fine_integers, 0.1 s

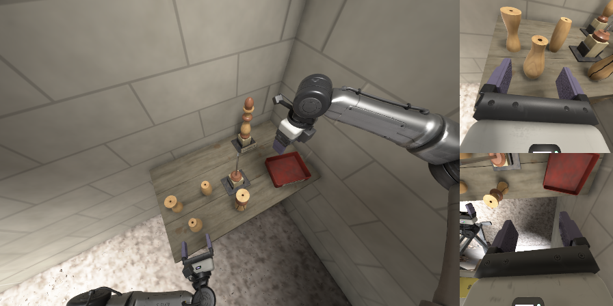R 505 -211 1094, 0 0 -100, 52 -85 0, 75. L 260 123 807, 96 22 -17, 22 -97 0, 81. Base. Head -4 58. Camera 229 -5 1492, 53 -4 -85, -7 -100 0
50541,-21077,109362,30214,8542,-49,7492,26038,12265,80748,-22838,-2579,-19207,8073,0,0,0,-699,10117

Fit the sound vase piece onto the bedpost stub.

50544,-21085,109358,30206,8531,-38,7492,27702,12696,79493,-22836,-2576,-19200,8073,0,15,0,-696,10117
